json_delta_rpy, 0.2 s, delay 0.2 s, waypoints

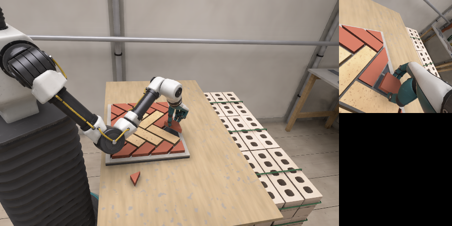R 493 -368 973, -18 -3 -98, 98 12 -18, 43, tips 15 17 124, 23 76 125, 6 76 125, -11 42 56, -22 42 51. Base. Camera -198 -885 1616, 65 51 -57, 66 -75 8

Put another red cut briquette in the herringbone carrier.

{"arm": {"position": {"x": -2.2, "y": 3.8, "z": -0.7}, "rotation": {"roll": 0.1, "pitch": 0.4, "yaw": 1.5}, "grip": 0.30, "thumb": {"thumb_x": 2.9, "thumb_y": 33.8, "thumb_z": -10.1}, "index": {"index_x": -1.5, "index_y": -18.4, "index_z": -3.9}, "middle": {"middle_x": -0.4, "middle_y": -17.2, "middle_z": -5.2}, "ring": {"ring_x": -0.2, "ring_y": 0.2, "ring_z": -0.2}, "little": {"little_x": 0.5, "little_y": 0.1, "little_z": 0.3}}, "base": {"forward": 0.0, "left": -0.2, "turn_left": 0.0}}
